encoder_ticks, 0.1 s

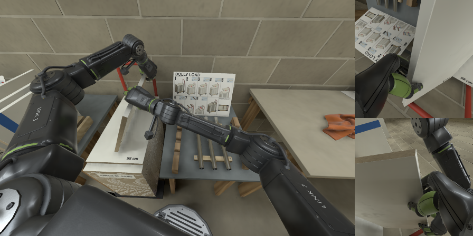R joints 71 -12 -82 79 18 -17 19, 428 367 302, 51 66 -56, -23 72 65, 14, tips 12 33 124, 21 60 125, 5 63 126, -13 67 123, -27 59 109. L joints 96 51 -85 69 74 -71 -80, 649 439 306, 51 65 -56, -23 73 64, 13, tips 20 -32 125, 25 -61 126, 5 -59 125, -12 -55 120, -28 -55 109. Torso joints 361. Base. Head 21 46. Camera 102 35 631, 65 24 -72, 35 -94 0
2853,1915,1118,2945,2248,1859,2267,14,12,33,124,21,60,125,5,63,126,-13,67,123,-27,59,109,3136,2627,1086,2837,2894,1243,1133,13,20,-32,125,25,-61,126,5,-59,125,-12,-55,120,-28,-55,109,361,0,0,2048,2283,2569

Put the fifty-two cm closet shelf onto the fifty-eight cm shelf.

2771,1933,1149,2948,2170,1899,2275,0,19,65,110,20,45,119,4,52,122,-12,56,119,-27,59,109,3122,2610,1064,2855,2848,1242,1165,0,13,-64,110,20,-40,117,5,-53,123,-12,-51,119,-28,-56,109,363,0,0,2048,2283,2569
